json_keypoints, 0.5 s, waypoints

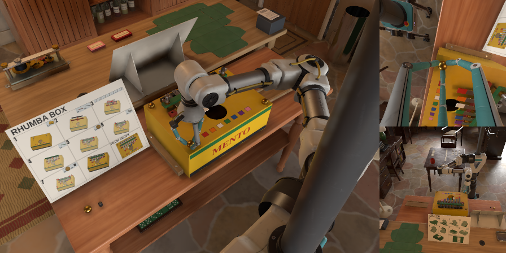R 462 -181 937, 0 0 -100, 94 -34 0, 20, tips 0 -16 199, 14 8 199, -15 9 199. Base. Camera -12 245 1759, 49 -44 -76, -66 -75 0
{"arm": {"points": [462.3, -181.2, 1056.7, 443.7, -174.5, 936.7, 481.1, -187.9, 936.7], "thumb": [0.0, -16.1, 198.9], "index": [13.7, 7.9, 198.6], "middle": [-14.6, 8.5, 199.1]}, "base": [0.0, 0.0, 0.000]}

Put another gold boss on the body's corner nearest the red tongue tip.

{"arm": {"points": [463.2, -182.0, 1041.4, 451.4, -177.8, 921.4, 475.0, -186.3, 921.4], "thumb": [0.0, -2.3, 194.5], "index": [-2.0, -1.6, 192.0], "middle": [3.0, -2.9, 192.1]}, "base": [0.1, -0.1, 0.000]}
